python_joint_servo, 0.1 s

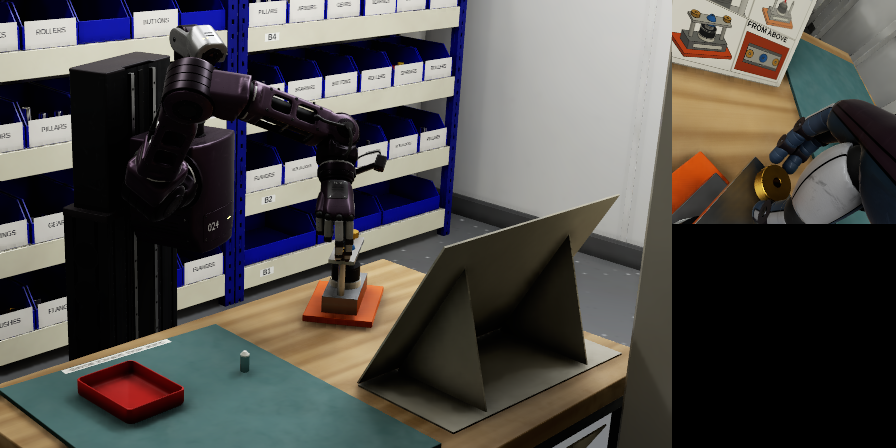R joints 150 28 -146 105 102 -81 115, 488 -231 126, 0 0 -100, 42 -91 0, 30, tips 12 18 105, 20 61 106, 5 61 105, -8 34 55, -18 33 49. Torso joints 501. Base. Camera 1176 -1876 759, -37 87 -31, 91 40 4
arm.servo_j([2.620, 0.491, -2.550, 1.829, 1.781, -1.413, 2.008])
arm.gripper.move(0.030)
arm.move_thumb(0.012, 0.018, 0.105)
arm.move_index(0.020, 0.061, 0.106)
arm.move_middle(0.005, 0.061, 0.105)
arm.move_ring(-0.008, 0.034, 0.055)
arm.move_little(-0.018, 0.033, 0.049)
torso.move(0.501)
base.move(0.000, 0.000, 0.000)

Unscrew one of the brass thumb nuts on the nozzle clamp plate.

arm.servo_j([2.620, 0.490, -2.549, 1.830, 1.781, -1.412, 2.007])
arm.gripper.move(0.017)
arm.move_thumb(0.012, 0.025, 0.105)
arm.move_index(0.020, 0.054, 0.106)
arm.move_middle(0.005, 0.055, 0.105)
